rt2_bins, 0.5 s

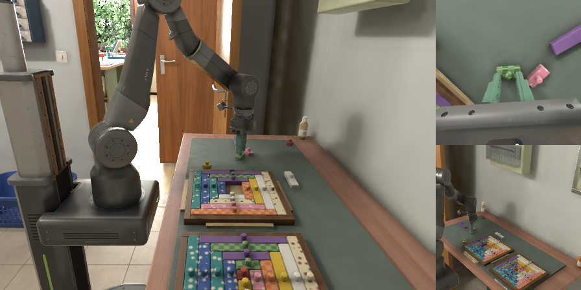R 460 151 55, 0 0 -100, 48 88 0, 25. Base. Camera 326 -776 427, 5 93 -36, 100 -4 4

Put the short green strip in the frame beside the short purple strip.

0 128 128 121 128 128 128 234 128 128 128
